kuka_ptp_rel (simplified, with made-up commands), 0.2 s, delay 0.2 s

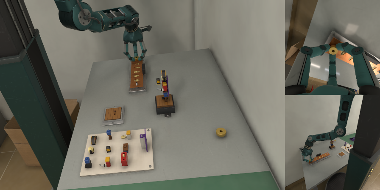R joints -47 0 78 33 -51 125, 278 280 40, -1 0 -100, -5 -100 0, 17, tips 0 -16 151, 16 9 152, -14 8 151. Torso joints 813. Base. Camera 287 -851 622, -1 81 -58, 99 -8 -12

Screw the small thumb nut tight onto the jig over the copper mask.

PTP_REL {A1 -0.05, A2 0.05, A3 -0.08, A4 -0.04, A5 0.03, A6 0.05}
GRIP(18.0)
SET_thumb({thumb_x 0.0, thumb_y -9.1, thumb_z 4.0})
SET_index({index_x 12.3, index_y 7.1, index_z 6.2})
SET_middle({middle_x -11.4, middle_y 6.2, middle_z 6.2})
